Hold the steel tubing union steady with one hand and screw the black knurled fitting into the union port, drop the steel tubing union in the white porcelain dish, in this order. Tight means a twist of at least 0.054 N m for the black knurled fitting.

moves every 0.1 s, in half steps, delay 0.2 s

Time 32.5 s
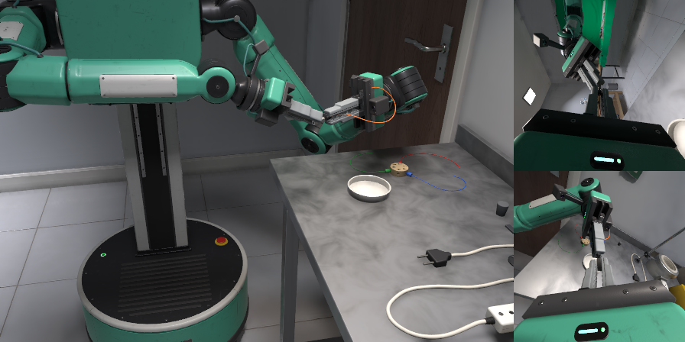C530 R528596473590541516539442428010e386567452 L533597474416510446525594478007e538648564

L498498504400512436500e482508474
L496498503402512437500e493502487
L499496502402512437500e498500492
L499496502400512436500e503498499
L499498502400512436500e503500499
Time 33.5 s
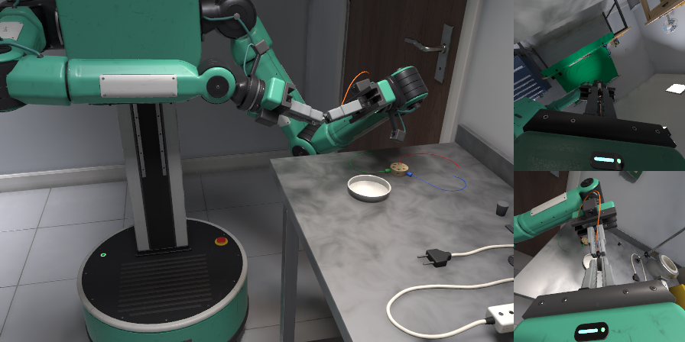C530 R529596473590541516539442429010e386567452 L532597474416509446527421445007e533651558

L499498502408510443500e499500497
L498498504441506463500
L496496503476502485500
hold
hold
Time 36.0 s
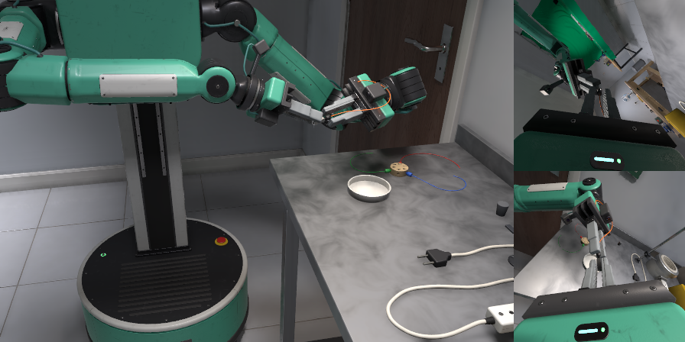C530 R528596472590541516539442428010e386567452 L532597474416510446546566440016e555633583

L497498501599488561500
L497498501598490563500
L497498501598488563500
L497498501600488564500e519458511
L496496503599490561500e508484502
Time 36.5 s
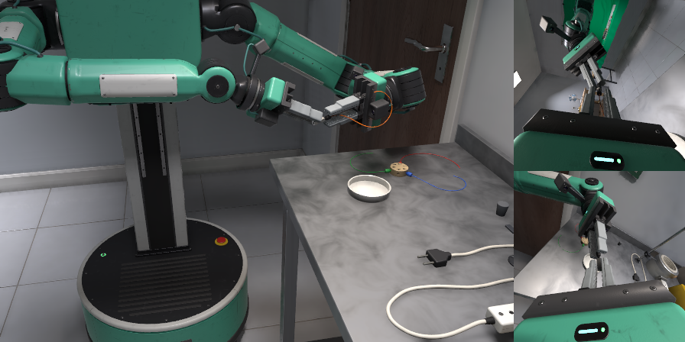C530 R528596472590541516539442428010e386567451 L533597474416509446489594532016e567612593

L498496504598490563500e499502497
L499496502599488561500e501500498
L499498502601488562500e499504497
L496498503600488564500e501498498
L496498503598488563500e504488500
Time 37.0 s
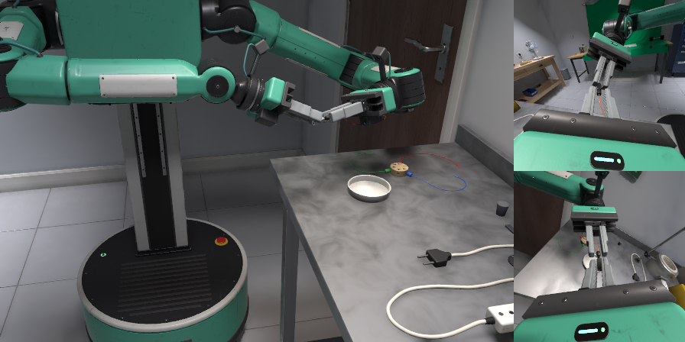C530 R528596472590541516539442428010e386567451 L533596474416510446448516584016e568610594

L496498503592490557493
L497498501559494537500
L497498501524498515497
hold
L498496504491500495500
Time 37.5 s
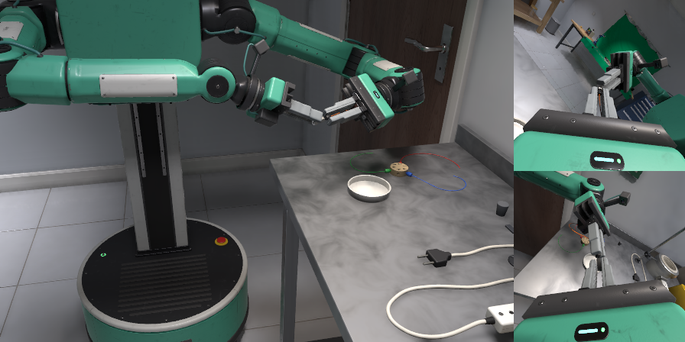C530 R528596473590541516539442428010e386567451 L532597474416509446453436562008e570604595

L498496504458504472500
L498498504422508450497
L497498501403512440500
L497498501399512438500
L499496502400512436500
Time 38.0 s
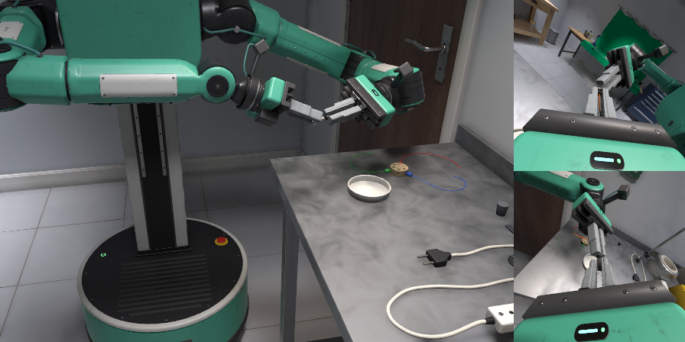C530 R528596473590541516539442429010e386567452 L532597474416509446446475580007e565616592

L498496504402510437500e462564465
L498496504401510439500
L498498504399512438500
L499498502400512436500
L499498502400512436500
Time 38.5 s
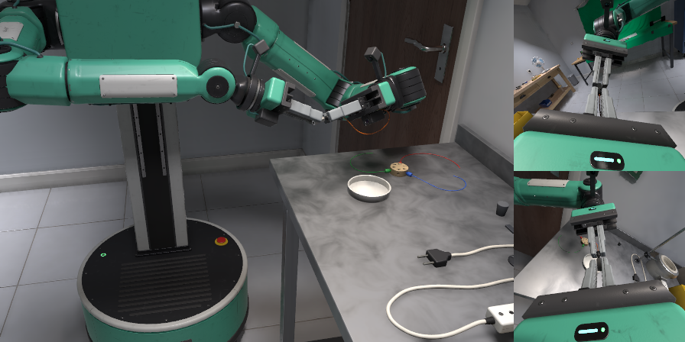C530 R528596473590541516539442429010e386567451 L532597474416510446464565567007e557630585

L499496502400512436500
L499496502401512439500
L498496504399512438500
L498498504400512436500
L498498504400512436500
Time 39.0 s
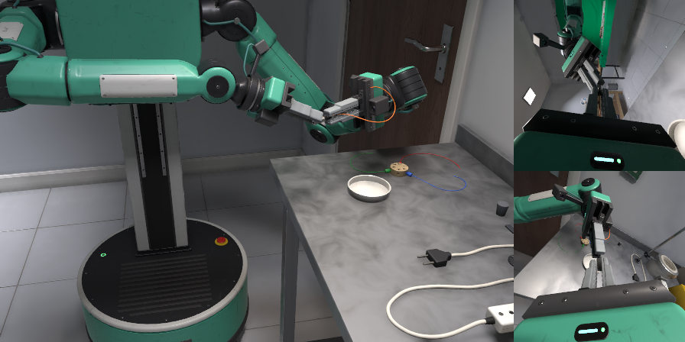C530 R529596473590541516539442428010e386567452 L532597474416509446525594478007e544645571

L499498502402512437500
L499498502402512437500
L499496502400512436500
L499496502400512436500
L498498504400510436500e492502489
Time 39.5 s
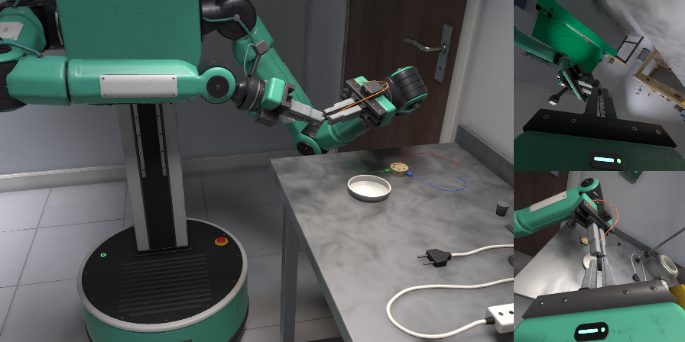C530 R529596473590541516539442428010e386567452 L532597474416509446554517418007e535650560

L498498504399510438500e498500499
L498498504400512436500e507496508
L499496502402512437500e502498496
L499496502402512437500e503498499
L499498502400512436500e499500497
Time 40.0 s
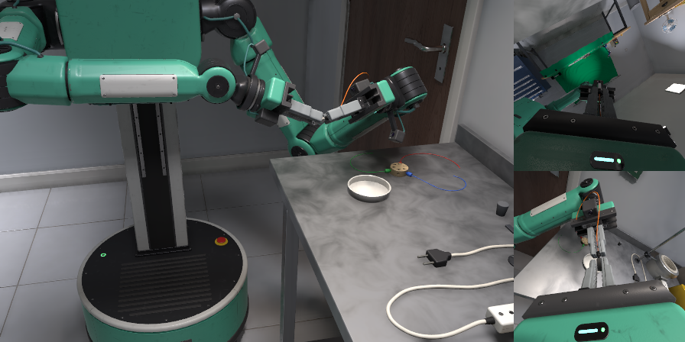C530 R529596473590541516539442428010e386567452 L532597474416510446527421445007e533651558

L498498504407510440500
L498498504441506463500
hold
hold
L499496502500500500500
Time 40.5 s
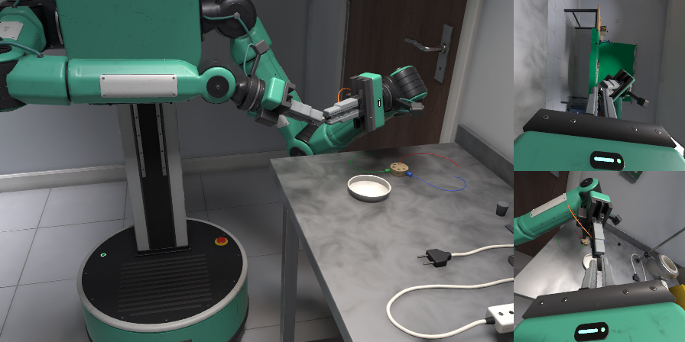C530 R528596473590541516539442428010e386567452 L532597474416509446482402511007e531652556

L499496502498500499510
hold
hold
hold
L498498504507500504500
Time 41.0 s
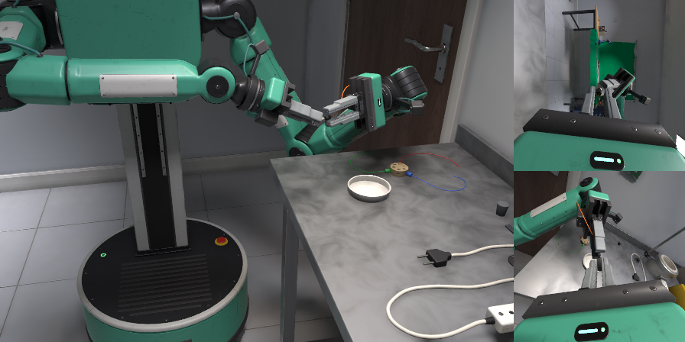C530 R528596472590541516539442428010e386567452 L532596474416509446482402512017e531651556

L498498504541496525500
L499498502578492550500
L499498502594490561500
L499498502598488563500
L498498504601488562500
